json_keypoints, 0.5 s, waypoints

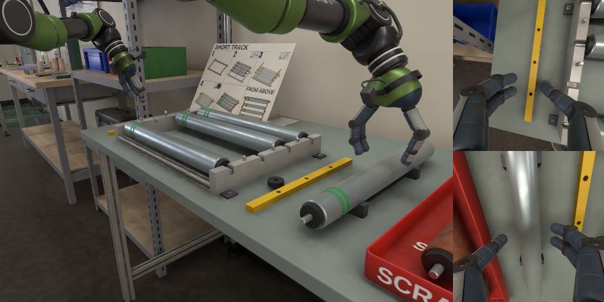R 601 -333 901, 0 0 -100, 1 100 0, 65, tips 0 -41 146, 12 41 147, -12 41 146. L 476 427 935, 36 19 -92, 3 -98 -19, 34, tips 0 26 145, 12 -26 146, -12 -25 146. Base. Camera 16 -572 1111, 61 72 -34, 76 -65 -3
{"right": {"points": [601.2, -333.6, 1021.4, 601.0, -376.1, 901.4, 601.7, -290.7, 901.5], "thumb": [0.0, -41.4, 145.7], "index": [11.5, 41.1, 146.9], "middle": [-11.5, 40.9, 146.5]}, "left": {"points": [433.4, 404.7, 1044.8, 477.3, 400.2, 929.9, 475.5, 453.7, 940.1], "thumb": [0.0, 26.3, 145.3], "index": [11.5, -25.5, 146.2], "middle": [-11.5, -24.9, 146.0]}, "base": [0.0, 0.0, 0.000]}

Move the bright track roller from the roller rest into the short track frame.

{"right": {"points": [601.1, -332.7, 979.2, 600.8, -364.1, 859.2, 600.7, -301.2, 859.2], "thumb": [0.0, -29.2, 145.7], "index": [11.5, 29.1, 146.9], "middle": [-11.5, 28.8, 146.5]}, "left": {"points": [433.5, 404.8, 1044.9, 477.4, 400.2, 930.0, 475.6, 453.8, 940.1], "index": [11.5, -24.8, 146.1], "middle": [-11.5, -25.0, 146.0]}, "base": [0.1, 0.1, 0.000]}
